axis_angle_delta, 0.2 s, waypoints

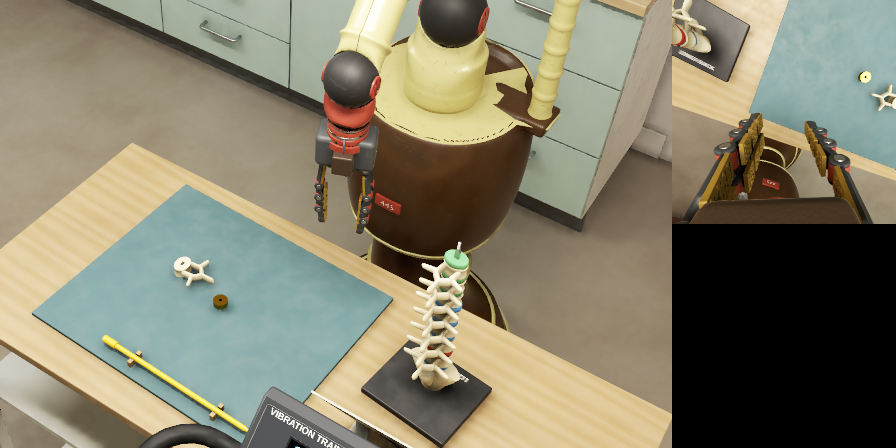R 500 75 249, -1 0 -100, 42 -91 -1, 51. Base. Camera 1500 678 1417, -60 -37 -72, -57 82 5

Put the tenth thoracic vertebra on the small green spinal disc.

position: 2.9 -7.8 -4.2; rotation: -0.02 -0.01 1.00 18.5
base: 0.1 0.0 0.0
